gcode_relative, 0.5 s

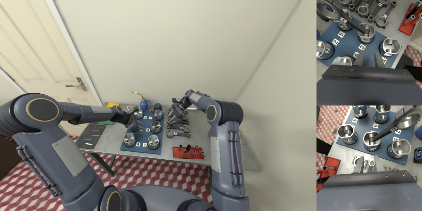R 569 -19 110, -23 56 -79, 92 39 1, 30. L 479 167 108, 27 -52 -81, -89 -46 0, 30. Camera 57 10 699, 74 8 -67, 11 -99 0

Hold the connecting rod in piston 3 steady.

T1 G91 G1 X6.2 Y25.0 Z-54.3 A-1.8 B-0.3 C2.0 S30.0
T2 G91 G1 X14.9 Y-29.8 Z-55.2 A1.7 B1.2 C-2.1 S30.3
